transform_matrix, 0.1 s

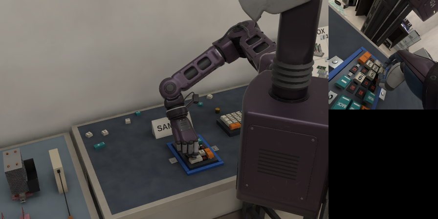R 322 -232 33, -3 2 -100, -70 71 4, 6, tips 14 25 91, 15 51 92, 6 36 57, -8 34 51, -18 33 46. Base. Camera 0 634 758, 36 -78 -52, -92 -39 -4
matrix: -0.710 -0.704 -0.028 0.322 -0.704 0.710 0.022 -0.232 0.004 0.035 -0.999 0.033; gripper: 0.006; thumb: 0.014 0.025 0.091; index: 0.015 0.051 0.092; middle: 0.006 0.036 0.057; ring: -0.008 0.034 0.051; little: -0.018 0.033 0.046
base: 0.000 0.000 0.000

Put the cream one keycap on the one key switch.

matrix: -0.710 -0.703 -0.028 0.321 -0.704 0.710 0.022 -0.233 0.004 0.035 -0.999 0.031; gripper: 0.002; thumb: 0.014 0.027 0.090; index: 0.015 0.047 0.090; middle: 0.006 0.036 0.058
